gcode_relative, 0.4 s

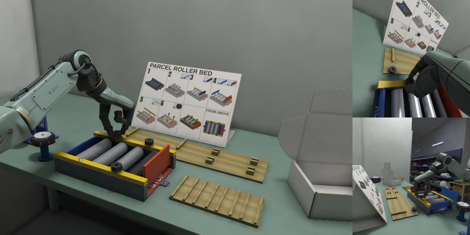R 663 55 902, 1 0 -100, 90 -43 1, 11, tips 15 35 148, 21 75 150, 8 54 75, -13 52 67. Camera 15 -529 1283, 81 46 -35, 51 -86 6

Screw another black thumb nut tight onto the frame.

G91 G1 X-0.2 Y-0.3 Z0.7 A0.0 B0.4 C-0.2 S12.5
M100 (thumb) -11.4 -26.7 7.8
M100 (index) -1.8 24.6 9.7
